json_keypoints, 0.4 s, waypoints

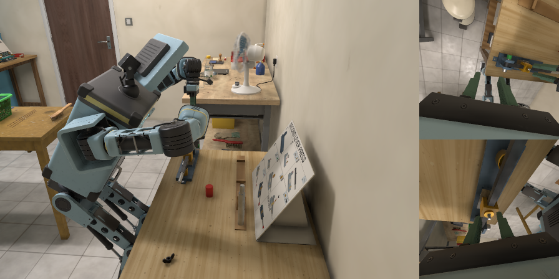R 361 42 102, -22 39 -89, -87 -49 0, 33. L 354 268 209, 0 -19 -98, 0 -98 19, 39. Base. Camera 569 -1184 732, -8 90 -43, 100 9 -1
{"right": {"points": [387.0, -4.8, 209.3, 383.8, 55.2, 102.0, 337.5, 29.1, 102.0]}, "left": {"points": [354.3, 290.9, 327.1, 354.2, 239.3, 214.8, 354.4, 296.9, 203.7]}, "base": [0.0, 0.0, 0.000]}

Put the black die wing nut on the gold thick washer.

{"right": {"points": [390.7, -135.7, 236.4, 395.9, -93.2, 121.2, 344.7, -106.4, 126.3]}, "left": {"points": [354.1, 290.3, 327.3, 354.0, 238.8, 215.0, 354.2, 296.4, 204.0]}}
